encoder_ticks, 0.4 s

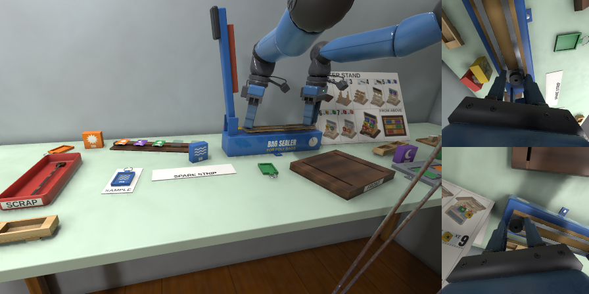R joints -17 28 55 0 -82 -16, 570 -70 103, 0 0 -100, -53 85 0, 38. L joints -10 25 59 -9 -85 76, 571 166 104, 0 16 -99, -90 42 7, 38. Torso joints 845. Base. Camera -110 443 299, 90 -24 -37, -25 -97 3
1859,2362,2672,2048,1111,1870,38,1935,2333,2715,1943,1075,2908,38,845,0,0,2048

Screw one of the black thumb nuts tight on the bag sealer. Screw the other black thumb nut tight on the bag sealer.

1860,2364,2669,2050,1110,1248,38,1936,2334,2713,1946,1074,3509,38,845,0,0,2048
